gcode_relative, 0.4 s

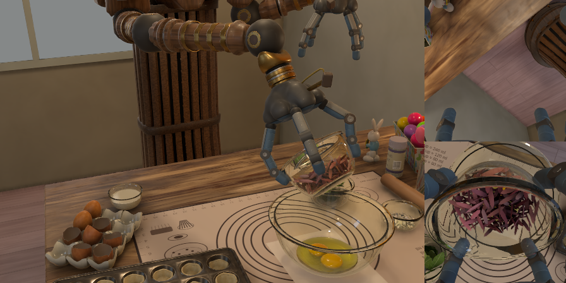R 1079 -129 203, 54 13 -83, -40 -83 -39, 131, tips 0 -77 179, 76 0 179, 0 73 179, -73 0 179. L 633 246 324, 0 0 -100, 0 -100 0, 195, tips 0 110 179, 110 0 179, 0 -110 179, -110 0 179. Camera 1759 -660 614, -84 37 -39, 41 91 -3

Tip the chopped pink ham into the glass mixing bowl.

T1 G91 G1 X0.0 Y0.0 Z0.0 A0.0 B0.0 C0.0 S116.1
